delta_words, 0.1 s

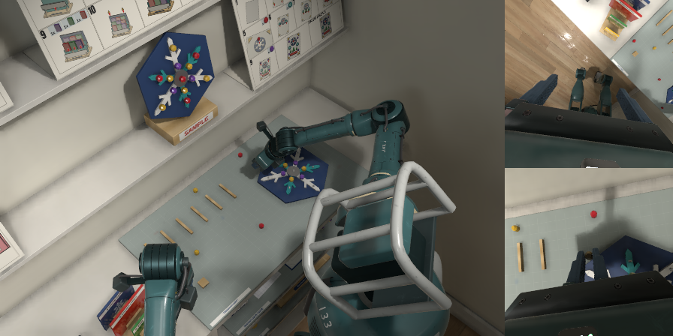R 8 1287 1079, -40 86 33, 63 0 77, 15. L -155 966 423, 0 100 0, 27 0 96, 110. Base. Camera 1354, -1 77 64, 100 1 0

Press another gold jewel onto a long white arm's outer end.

R right 28 down 3 near 21 cw 3 close 15 L right 0 B500500500
